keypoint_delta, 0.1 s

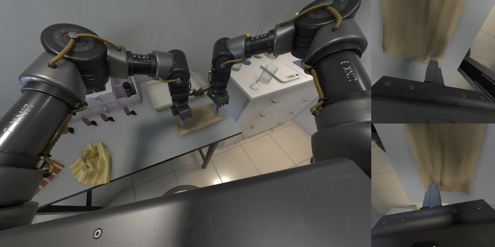R 158 501 425, 8 98 -16, -42 17 89, 0. L -11 502 348, 8 98 -17, 41 -19 -89, 0. Base. Head -11 55. Camera 562, 0 82 57, 100 0 0

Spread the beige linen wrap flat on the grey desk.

R496498474488505522488500522 L525497485487506525487501525 B500500500
